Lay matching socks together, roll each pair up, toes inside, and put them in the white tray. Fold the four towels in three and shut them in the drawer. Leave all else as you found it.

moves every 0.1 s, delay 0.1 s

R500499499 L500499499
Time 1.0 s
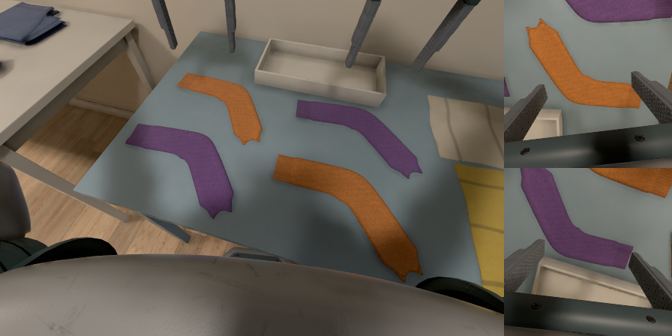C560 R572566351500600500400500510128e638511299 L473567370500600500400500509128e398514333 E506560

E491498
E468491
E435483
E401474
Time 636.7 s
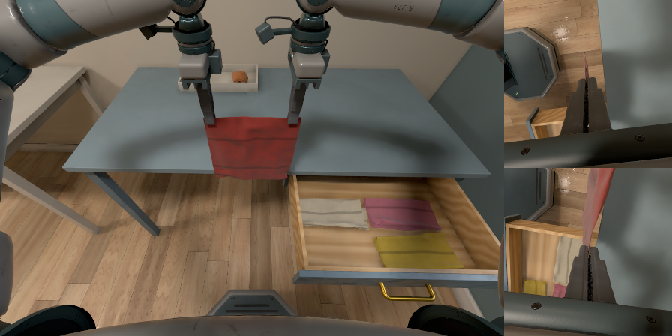C552 R528584354500600500499500600002e608524329 L476584354500600500500500600003e396533330 E500552

B495488500
B489477500
B485467500
B480459500
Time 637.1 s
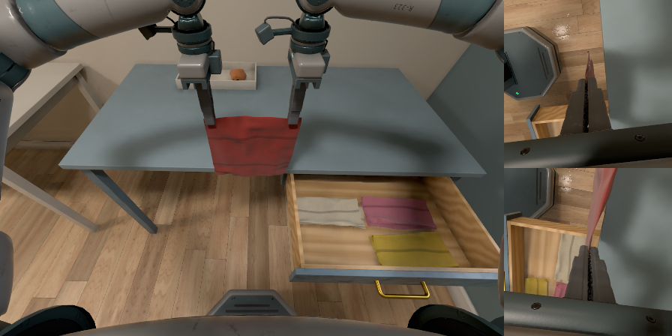C553 R529584353501600499499501600002e611523327 L476585353501600499500501600003e398533327 E500552

B477451500
B474445500
B473441501
B471439500
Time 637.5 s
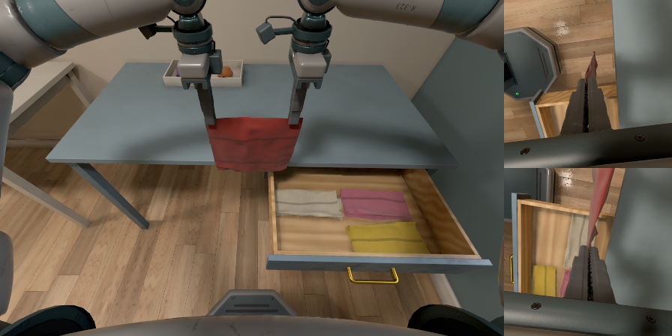C552 R529584353500600500499500600002e612523326 L476584353500600500500500600003e399533327 E500552

B471438500
B471439500
B472442500
B474446500
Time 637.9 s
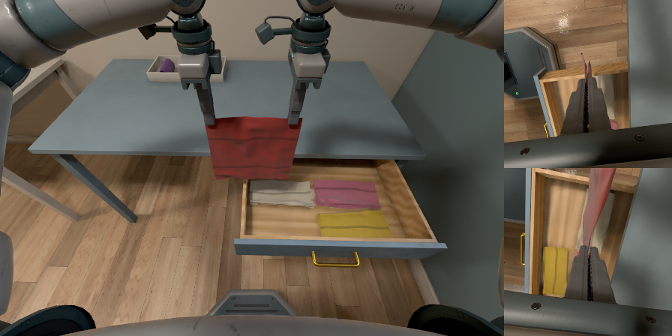C552 R528584353500600500499500600002e609523328 L476584353500600500500500600003e396533328 E500552

B477451500
B481458500
B484467500
B489476500
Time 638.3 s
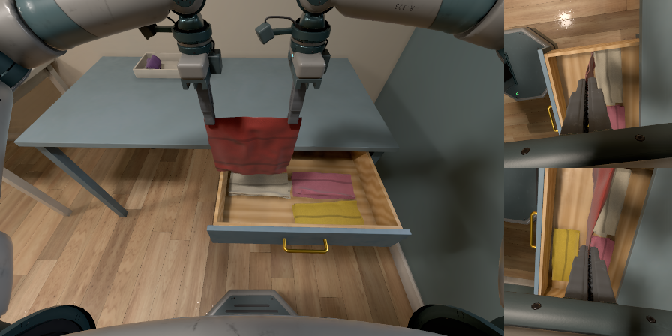C552 R528584354500600500499500600002e608524328 L476584353500600500500500600003e395533329 E500552

B493486500
hold
hold
hold
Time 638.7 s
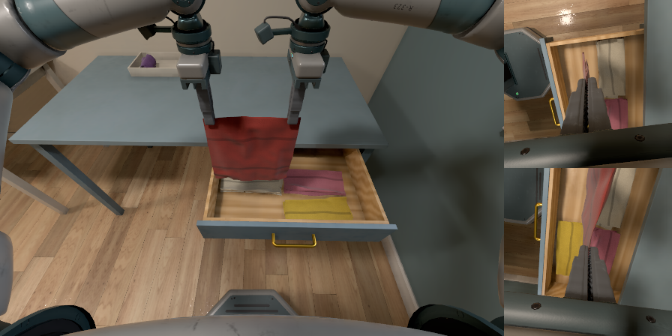C552 R528584354500600500499500600002e608524329 L475584353500600500500500600003e395533329 E500552

hold
hold
hold
hold
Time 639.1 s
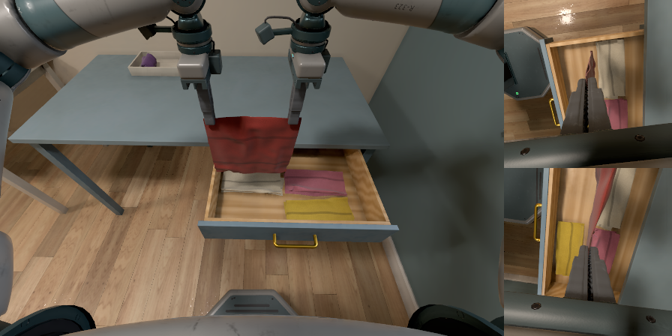C552 R529584353500600500499500600002e609523328 L476584353500600500500500600003e396533328 E500552

hold
hold
hold
hold
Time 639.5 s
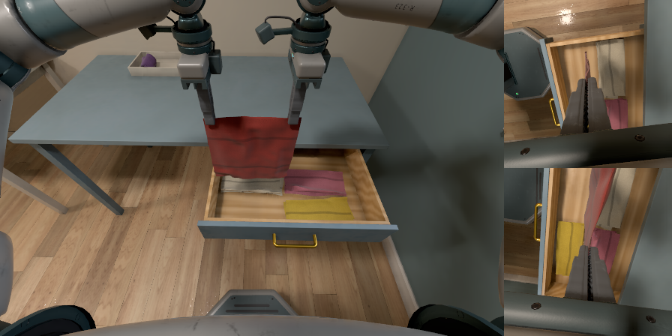C552 R529584353500600500499500600002e609523328 L476584353500600500500500600003e396533328 E500552

hold
hold
hold
hold
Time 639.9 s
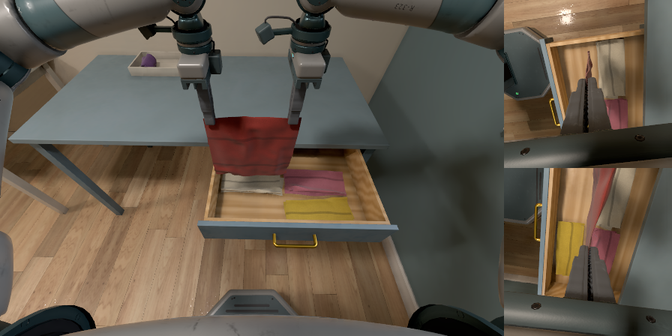C552 R528584353500600500499500600002e609523328 L476584353500600500500500600003e396533328 E500552

hold
hold
hold
hold
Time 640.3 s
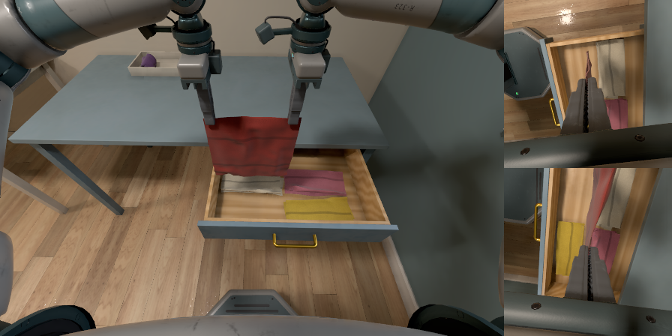C552 R528584353500600500499500600002e609523328 L476584353500600500500500600003e396533328 E500552

hold
hold
hold
hold
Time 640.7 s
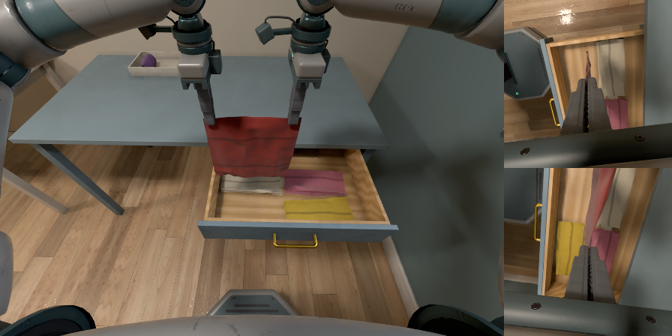C552 R528584353500600500499500600002e609523328 L476584353500600500500500600003e396533328 E500552

hold
hold
R500505499 L500505499
R500511500 L500511500
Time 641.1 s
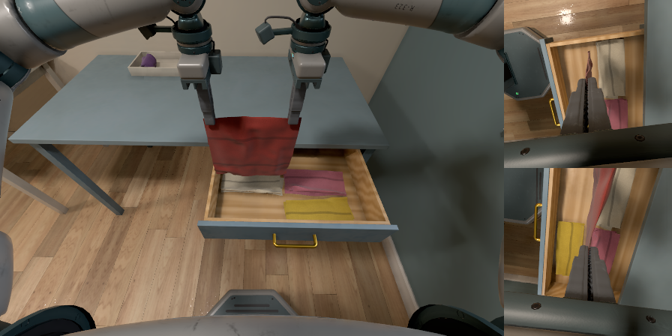C552 R528584353500600500499500600002e609523328 L476584353500600500500500600003e396533328 E500552

R500520501 L499520501
R499527501 L499526501
R499532501 L499530501
R499533501 L500532501
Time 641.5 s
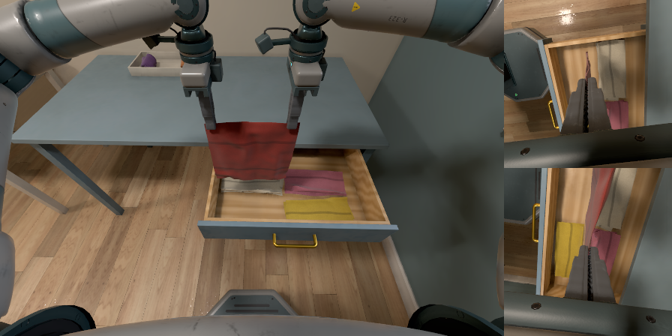C552 R528590354500600500499500600002e609527329 L475590354500600500500500600003e396536329 E500552

R499533501 L500532501
R499532501 L500533501
R499533501 L500532501
R500532501 L499532501
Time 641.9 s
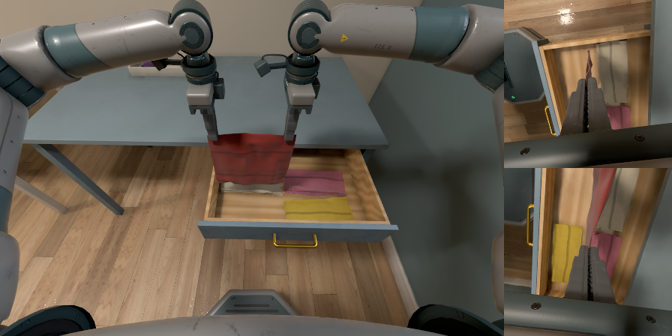C552 R528601355500600500499500600002e609534330 L475601354500600500500500600003e395543329 E500552

R499533501 L499532501
R499532501e498517503 L499532501e499517501
R500533500 L499533500
R500532499 L500532499
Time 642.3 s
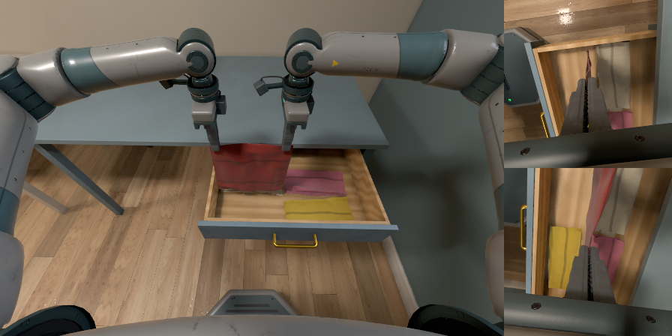C552 R528612355500600499499501600002e609540331 L475612355500600499500501600003e395550329 E500552

R500532496 L500532496
R500532493 L500531493
R500531488 L500530489500500500500
R500529484499500500500 L500529484499500500500
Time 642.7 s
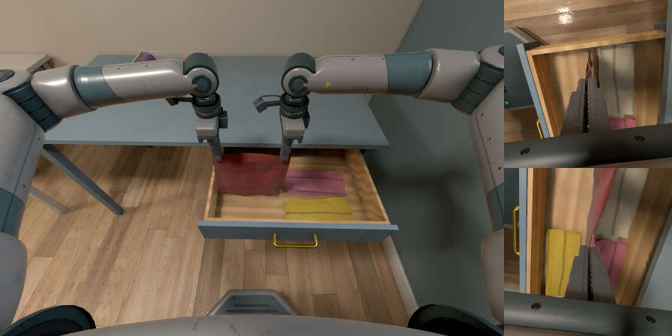C552 R528624355500600500499500600002e609546332 L475623354500600500500500600003e394555328 E500552

R500526480 L500527480498500500500
R500524478498500500500 L500525477
R500523475498500500500 L499523475498500500500
R499523474497500500500 L499522474498500500500
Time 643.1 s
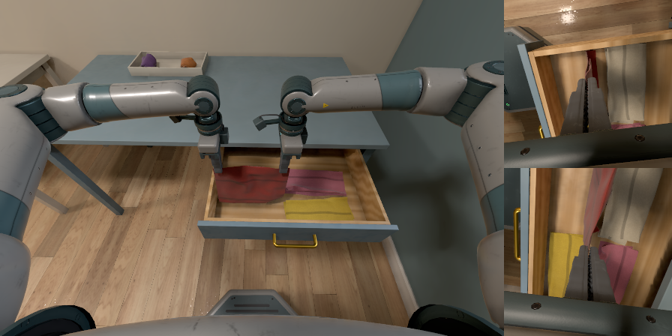C552 R528633349500600499499501600002e609552331 L475633349500600498500502600003e393562327 E500552

R499523474 L500522474497500500500
R500523474497500500500 L500523474497500500500
R500523474497500501500e501514498 L500523474497500500500
R500523475497500501500e501514498 L500524474497500500500
